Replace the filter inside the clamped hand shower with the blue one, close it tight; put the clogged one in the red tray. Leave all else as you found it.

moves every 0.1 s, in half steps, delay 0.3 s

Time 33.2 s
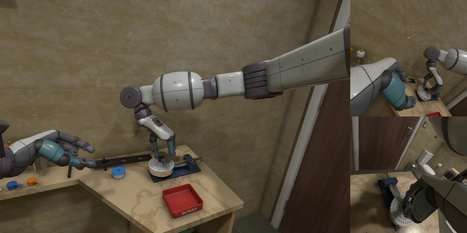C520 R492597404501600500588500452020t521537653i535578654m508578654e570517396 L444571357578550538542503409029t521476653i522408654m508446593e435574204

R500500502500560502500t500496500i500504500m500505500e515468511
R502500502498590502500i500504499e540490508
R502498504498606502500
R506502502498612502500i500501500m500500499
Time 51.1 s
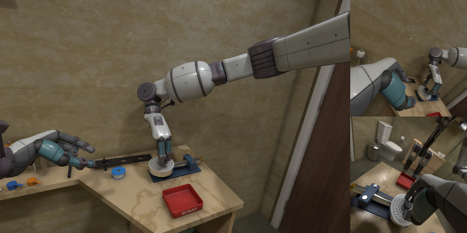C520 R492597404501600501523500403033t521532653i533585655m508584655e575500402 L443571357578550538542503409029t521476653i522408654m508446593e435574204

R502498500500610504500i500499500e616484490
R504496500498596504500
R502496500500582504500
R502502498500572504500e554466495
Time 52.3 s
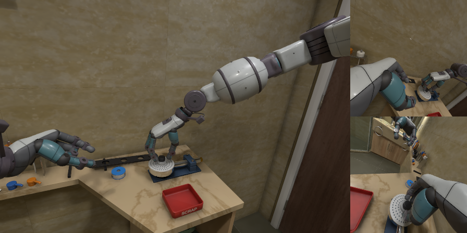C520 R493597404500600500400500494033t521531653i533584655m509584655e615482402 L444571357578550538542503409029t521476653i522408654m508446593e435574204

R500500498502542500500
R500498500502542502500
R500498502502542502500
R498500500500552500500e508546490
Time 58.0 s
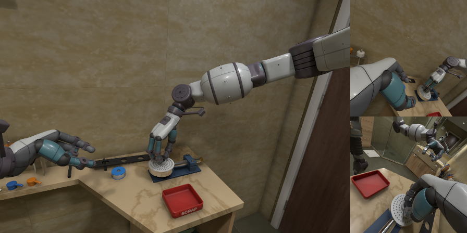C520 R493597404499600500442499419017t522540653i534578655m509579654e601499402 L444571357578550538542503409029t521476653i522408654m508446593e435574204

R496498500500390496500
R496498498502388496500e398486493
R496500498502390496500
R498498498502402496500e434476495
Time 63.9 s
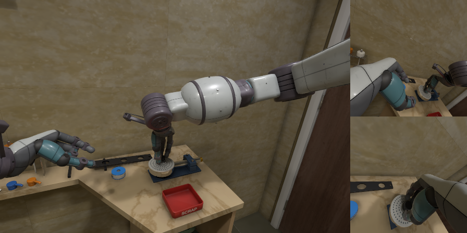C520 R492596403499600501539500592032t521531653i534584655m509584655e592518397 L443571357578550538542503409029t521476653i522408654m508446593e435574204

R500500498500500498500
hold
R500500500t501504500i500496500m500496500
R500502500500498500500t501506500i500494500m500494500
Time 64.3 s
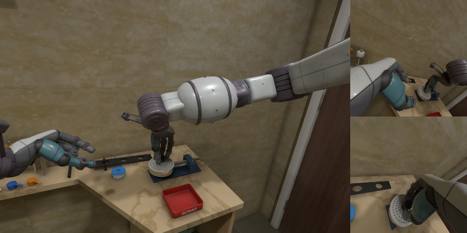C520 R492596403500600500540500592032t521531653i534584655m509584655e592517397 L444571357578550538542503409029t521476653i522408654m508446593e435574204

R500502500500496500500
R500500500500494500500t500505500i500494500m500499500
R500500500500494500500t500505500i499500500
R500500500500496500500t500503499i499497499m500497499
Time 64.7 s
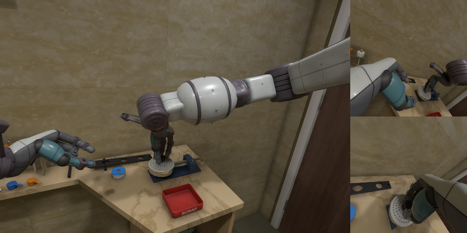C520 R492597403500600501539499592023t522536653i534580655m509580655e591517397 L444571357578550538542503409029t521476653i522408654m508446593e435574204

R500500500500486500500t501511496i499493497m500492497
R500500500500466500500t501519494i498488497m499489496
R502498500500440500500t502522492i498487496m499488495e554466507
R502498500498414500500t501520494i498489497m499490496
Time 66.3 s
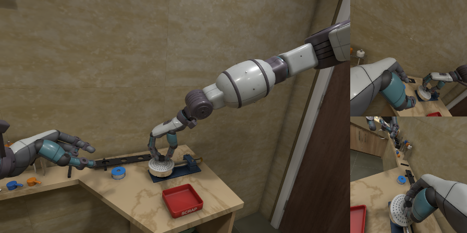C520 R493597403500600501401500515018t522539653i533578654m508578654e617484401 L444571358578550538542503409029t521476653i522408654m508446593e435574204

R498498500500470498500
R500498500498470500500t500519494i499489497m500491496e512540495
R500498500498470500500t501521493m500490496e524558493
R500498500500468500500e518560493
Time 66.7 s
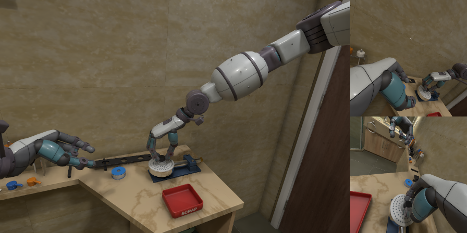C520 R493597404500600501400500490018t522539653i533578654m508577654e611477403 L443571357578550538542503409029t521476653i522408654m508446593e435574204

R500498500500462500500t500520493m500491496
R500498500500450500500t500516495i498492497m500493497
R498500500500438500500t500518494i498490497m500491496
R498500500500428500500t501520493i498489497m499490496
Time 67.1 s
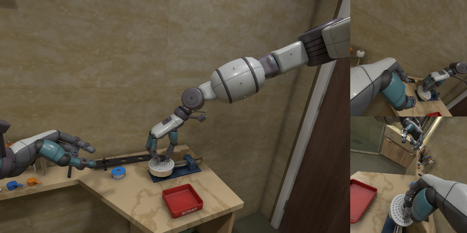C520 R493596404500600500406500466018t522539653i534577655m509577654e614488401 L444571358578550538542503409029t521476653i522408654m508446593e435574204

R498500500500412498500t501522493e422526508
R498500500500396498500
R496500500500390498500e384510508
R496500500500390496500
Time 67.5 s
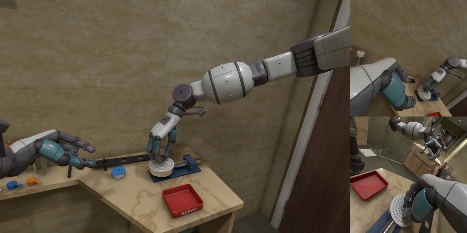C520 R493596404499600500437499422018t521539653i534577655m508577654e605497402 L444571358578550538542503409029t521476653i522408654m508446593e435574204

R496498498502388496500e380494500
R498500498504388496500
R496500498504390496500e402480495
R498500498504394496500
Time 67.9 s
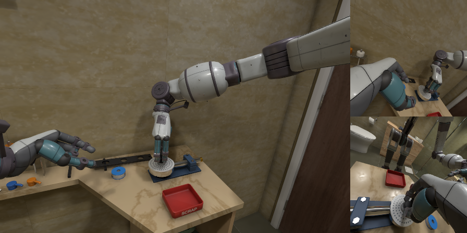C520 R492597404498600498503499400018t521539653i534577655m508577654e588499403 L444571358578550538542503409029t521476653i522408654m508446593e435574204

R498500496504406498500e440476493
R498498498504426498500
R498498498502458498500
R500500498502486498500
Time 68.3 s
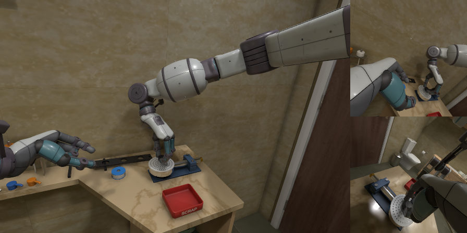C520 R492597404499600499579500438017t522539653i534577655m508577654e566495401 L443571358578550538542503409029t521476653i522408654m508446593e435574204

hold
hold
R500500498502502500500t500515495i498492497m500494497
R500500498502504500500t500504499i499498499m500498499
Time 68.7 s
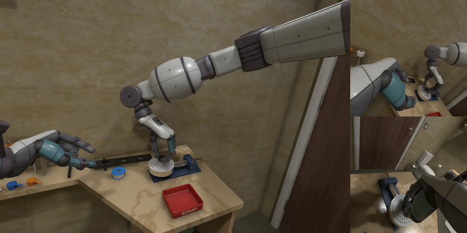C520 R492596404500600499589499454017t522539653i534577655m508577654e563494401 L444571358578550538542503409029t521476653i522408654m508446593e435574204

R500500498502506500500t500499500i500501500m500501500
R500498498502508500500
R500500500502522500500i500501500m500501500
R500500502502542500500t499500500i500501500m500501500e516506503
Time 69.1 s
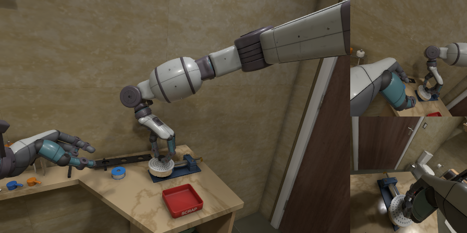C520 R492597404501600499587499452020t522537653i534578655m508577654e563494401 L444571358578550538542503409029t521476653i522408654m508446593e435574204

R502500502502572500500t500497500i500503500m500504500
R502500504502598502500t500495500i500506500m500505500e562516507
R504502504500610502500t500495499i499506499m500505500
R504498506500612502500t500497500i499503500e598510507
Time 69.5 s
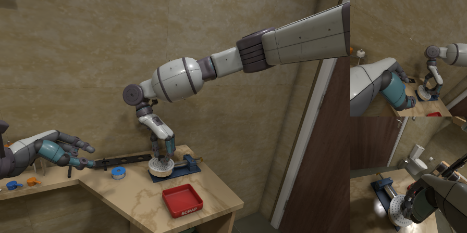C520 R491596403501600500574499433023t522536653i535580655m508578654e565495401 L443571357578550538542503409029t521476653i522408654m508446593e435574204

R506502502498614502500t500499500i499500500m501501500
R504500502500614502500e620498500
R504498502500612504500t500501500
R504498500500610504500e616482490
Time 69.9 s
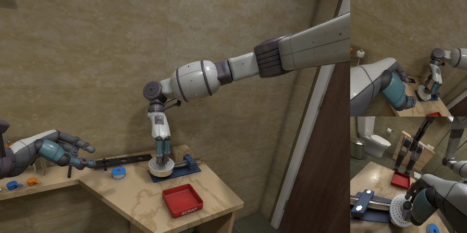C520 R492596404501600500503500400033t522531653i534586655m508584654e580498402 L444571357578550538542503409029t521476653i522408654m508446593e435574204

R506502498500596504500
R502498500500580504500e572470492
R502500500500572504500
R500500500502560504500
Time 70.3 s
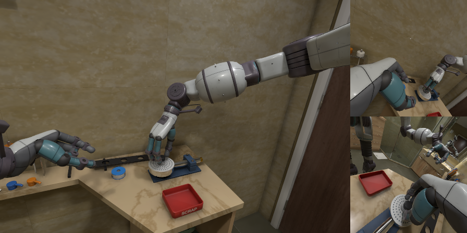C520 R493596404501600500424501435032t522532653i533585655m509584654e608495401 L444571357578550538542503409029t521476653i522408654m508446593e435574204

R500498498502546502500e516460501
R500498498500538502500
R500500498500536502500
R502500498500536502500
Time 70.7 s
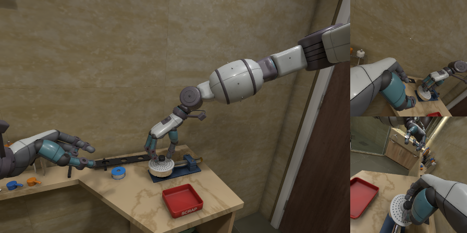C520 R493596404501600500404500471032t522532653i533585655m509584654e615490401 L444571357578550538542503409029t521476653i522408654m508446593e435574204

R500498496500536500500e510492498
R500500496500540500500
R500500498502542500500
R502502500502544500500
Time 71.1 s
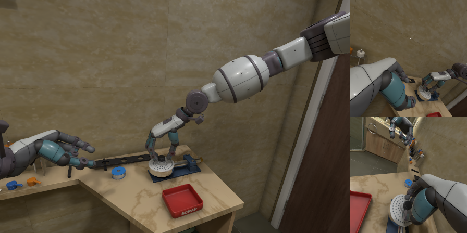C520 R493596404500600499400500498032t522532653i533585655m509584654e615482402 L443571357578550538542503409029t521476653i522408654m508446593e435574204

R500500500502544502500
R500500500502544502500
R500500500500558500500e504544492
R498500500500576500500
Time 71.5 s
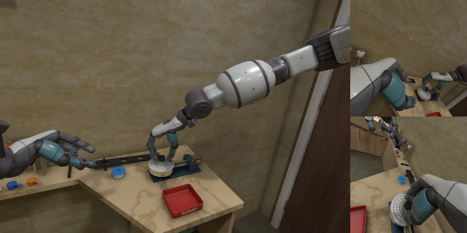C520 R493596403500600500404500529032t522532653i533585655m509584654e620489400 L444571357578550538542503409029t521476653i522408654m508446593e435574204

R498500498502588500500e466554498
R498502498502598500500
R496500498502606498500e414556504
R498504498502612498500
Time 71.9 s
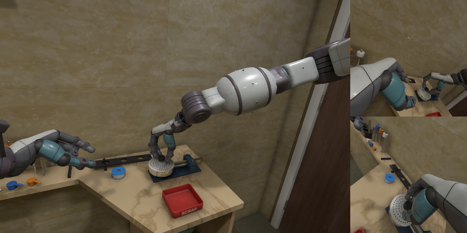C520 R493596403500600499428500570032t522532653i533585655m509584654e621500398 L444571357578550538542503409029t521476653i522408654m508446593e435574204

R496502498502608496500e394556499
R498504496500592496500
R498500498502570496500
R502502496502538494500
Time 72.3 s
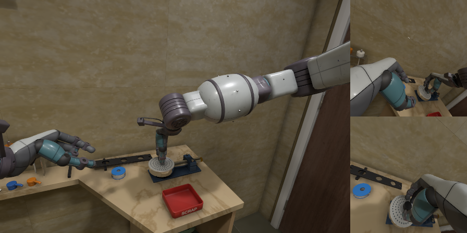C520 R492596403498600500509501600032t522532653i533585655m509584654e602515397 L444571357578550538542503409029t521476653i522408654m508446593e435574204

hold
hold
hold
hold
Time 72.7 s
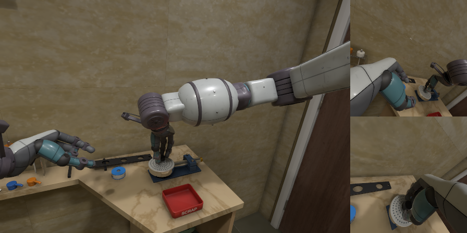C520 R492596403500600501540499592032t522532653i533585655m509584654e592521396 L443571357578550538542503409029t521476653i522408654m508446593e435574204

hold
R500502502
Re498494504
hold
hold
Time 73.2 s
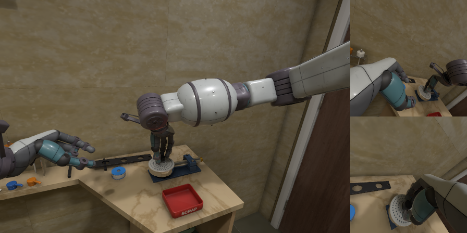C520 R492596403501600501540499592032t522532653i533585655m509584654e592521396 L443571357578550538542503409029t521476653i522408654m508446593e435574204

R498500500
Ri500499500
Rt500503500i500495500m500496500
R500500500500498502500t500507500i500495500m500493500
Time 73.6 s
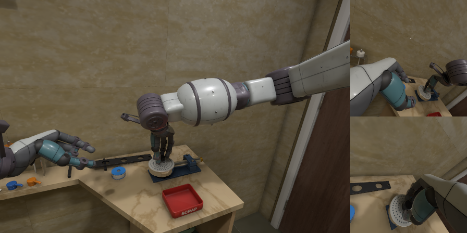C520 R492596403501600501540499592032t522532653i533585655m509584654e592520397 L444571357578550538542503409029t521476653i522408654m508446593e435574204

R500500500500496502500t500509500i500494500m500496500
R502500500500494500500t500504500i500494500m500501500
Rt500499500i500499500m500499500
R500500500500494500500t500508497i499495498m499494498
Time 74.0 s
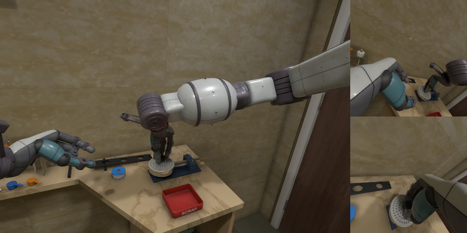C520 R492597403500600501539499592022t522537653i533580655m509580655e592520397 L444571357578550538542503409029t521476653i522408654m508446593e435574204

R500500500500480500500t501514496i499493497m499491497
R502500500500458500500
R502498500498432500500t501515496i499493498e562460507
R502498500498406500500t501517495i499492498m500492497
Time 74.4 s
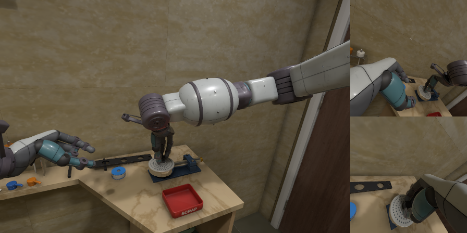C520 R492597403500600501531499595019t522538653i533578654m509578654e594519397 L443571357578550538542503409029t521476653i522408654m508446593e435574204

R502498500500392502500t501519494i499491497m500491497e598440501
R504498500498390502500t501521493i498490497
R504498502498396502500e582442496
R502498502498404502500i498490497m500490496
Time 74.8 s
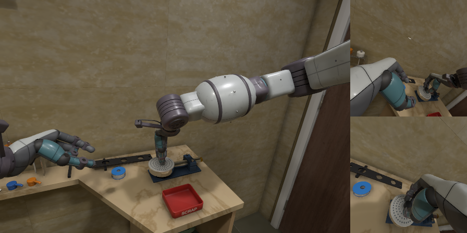C520 R492597403501600500478500598018t522539653i534577654m509578654e605512398 L444571357578550538542504409029t521476653i522408654m508446593e435574204

R502498502498414502500t500519494
R500498502496430502500e512446505
R500498502496444502500
R500498502498450502500
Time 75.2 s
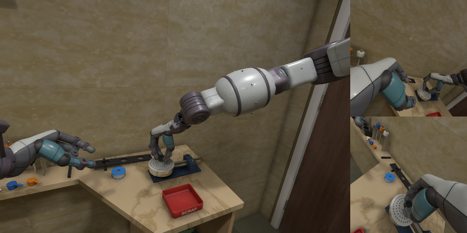C520 R493597403501600501414500551018t522540652i534577654m509578654e622498398 L444571357578550538542503409029t521476653i522408654m508446593e435574204

R500498500498452502500e469436518
R498496502498456500500
R498496502498462500500
R498496504500466500500e478482505
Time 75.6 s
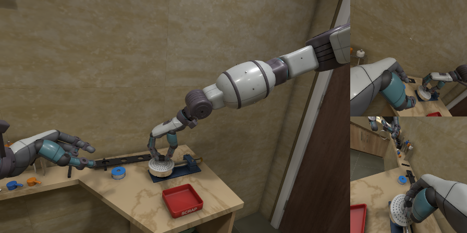C520 R493597403500600501401500513018t522540652i534577654m509579654e618486400 L444571357578550538542503409029t521476653i522408654m508446593e435574204

R498498504500466500500e500522498
R498498502500466500500e512548493
R498498502498464500500
R498498502498458498500
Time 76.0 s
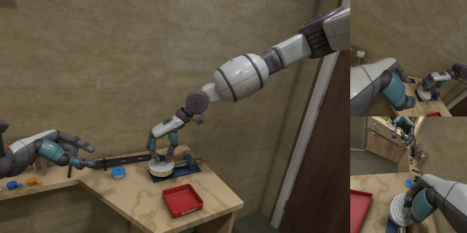C520 R493597404500600501401500486018t523539653i534577654m509578654e614481402 L443571357578550538542503409029t521476653i522408654m508446593e435574204

R498498502500446498500
R498498502500436500500
R498498502498426500500e450536504
R498500502498410498500
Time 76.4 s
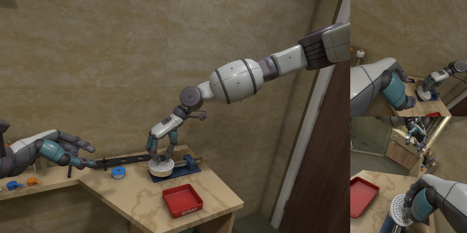C520 R493597404500600500408500461018t523539653i534577654m509578654e614489401 L444571357578550538542503409029t521476653i522408654m508446593e435574204

R496500502500396498500e396520511
R496502500500390498500
R496498500500388496500e378502504
R496498498502388496500
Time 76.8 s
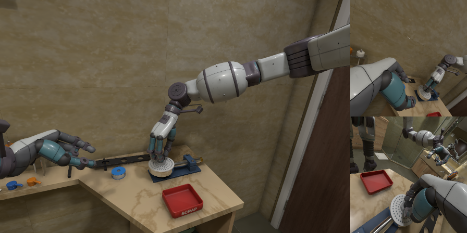C520 R493596404499600500447499415018t522539653i534577654m509578654e604497402 L444571357578550538542503409029t521476653i522408654m508446593e435574204

R496498498502390496500e390488495
R496500498502390494500
R496498498502394494500e418480492
R498498498502408496500
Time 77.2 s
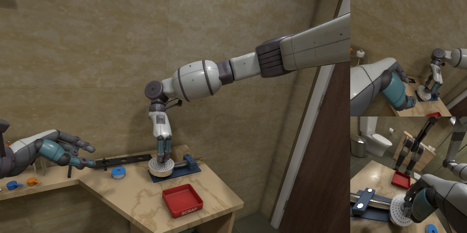C520 R492596404498600499535500406018t522539653i534577654m509578654e576498402 L444571358578550538542503409029t521476653i522408654m508446593e435574204

R498496498502430496500
R500498498504462498500e478488497
hold
R500500498502498498500
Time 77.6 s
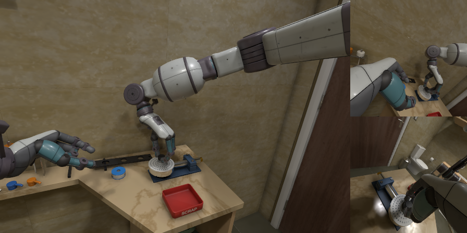C520 R492596404500600499586500449018t522539653i534577654m509578654e564494401 L443571357578550538542503409029t521476653i522408654m508446593e435574204

Rt500513496i499494498m500494497
R500498500m500493497 L502502504
R500492500t500516495i498493498m500492497 L511504513
R500484500t500513496i498494498m500493497 L521510525
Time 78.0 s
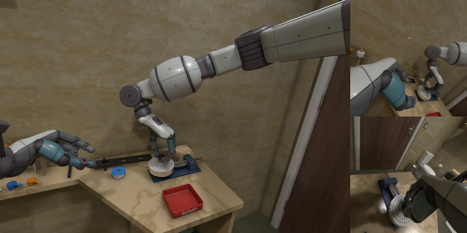C520 R492596404500600500589500454018t522539653i534577654m509578654e563493401 L444571357578550538542503409029t521476653i522408654m508446593e435574204

R500476502 L534516538
R502470502502500504500 L546522550
R506460506510500510500t501513496 L557528563500498500500
R515454513519500515500e553454513 L563528569
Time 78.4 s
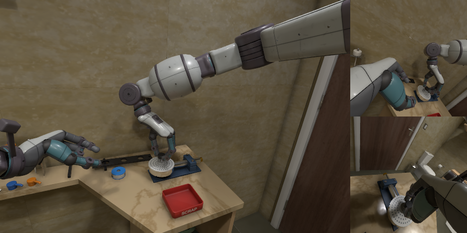C520 R492593404501600500589499454018t521539652i533577654m509578654e564492401 L448573362578550538542503409029t521476653i522408654m508446593e437576208

R525464527523500519500t502515495i499493498m499492497e565456513 L566530571
R534484536525500521500t502518495i499492498m499491497e573470510 L566530571
R536500544525500521500t502520493i498491497m499490496 L564532571
R538508548525500523500t502517495i498492498m500491497 L561530569
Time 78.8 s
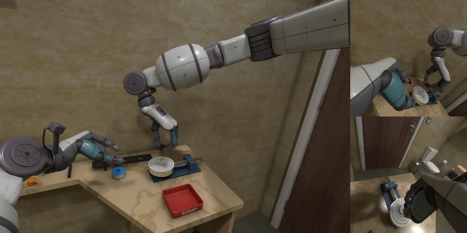C520 R494584408490599512588514455018t521539652i533577654m509578654e574484404 L461580377578549538542503409029t521476653i522408654m508446593e444581222

R538512550527500523500t501513496i499493498m500493497 L555528563
R540512548527500523500t501514496m500492497 L547522552
R538512548527500523500t502517495i498491497m500491496e574496494 L536516536
R538514548527500523500t502519494i498490497m500490496 L521510523
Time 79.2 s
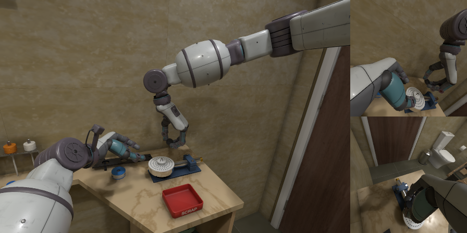C520 R501585419475592531584537460018t521540652i534577654m509579654e591482405 L474586392578550538542503409029t521476653i522408654m508446593e452585235

R538514548529500523500 L511504511
R540516548529500523500
R538516548527500523500
R536514546525500521500
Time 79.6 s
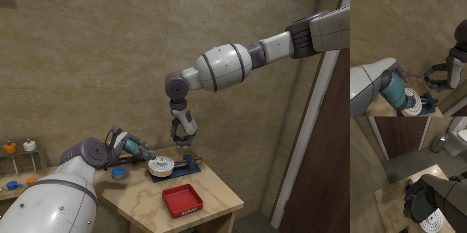C520 R509588430460578548576558470017t521540652i534577654m509578654e607482403 L480589398578550538542503409029t521476653i522408654m508446593e456586241

R530512539521500517500
R521510527515500511500
R509504514
Rt502515495i498492497m500492497
